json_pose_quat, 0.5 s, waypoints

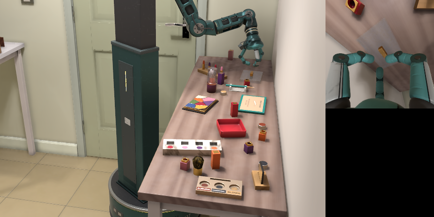R 412 -285 70, 7 -6 -100, 51 86 -2, 30, tips 0 -23 136, 20 12 136, -20 12 137. Base. Camera -1196 -1490 710, 59 70 -41, 77 -64 0
{"arm": {"position": [0.412, -0.285, 0.070], "rotation": [0.044, 0.265, 0.963, -0.022], "gripper": 0.030, "thumb": [0.000, -0.023, 0.136], "index": [0.020, 0.012, 0.136], "middle": [-0.020, 0.012, 0.137]}, "base": [0.000, 0.000, 0.000]}

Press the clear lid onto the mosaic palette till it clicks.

{"arm": {"position": [0.417, -0.280, 0.048], "rotation": [0.002, 0.235, 0.972, 0.001], "index": [0.020, 0.012, 0.137], "middle": [-0.021, 0.012, 0.137]}}
